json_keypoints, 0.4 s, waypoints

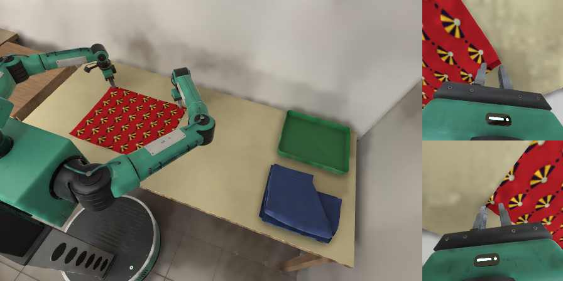R 716 -223 39, -1 0 -100, -71 70 1, 28. L 715 229 39, 0 1 -100, 71 70 1, 28. Base. Camera -56 -628 1006, 53 16 -84, 34 -94 4
{"right": {"points": [717.3, -223.8, 158.6, 733.4, -240.1, 38.5, 699.5, -206.8, 38.8]}, "left": {"points": [714.9, 228.0, 158.5, 732.3, 245.5, 38.7, 698.2, 211.8, 38.4]}, "base": [0.0, 0.0, 0.000]}

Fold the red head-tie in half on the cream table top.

{"right": {"points": [716.8, -222.7, 150.2, 732.9, -239.6, 30.1, 699.0, -206.3, 30.3]}, "left": {"points": [714.5, 228.7, 149.8, 732.2, 245.7, 30.0, 698.2, 212.0, 29.7]}, "base": [0.1, 0.0, 0.000]}
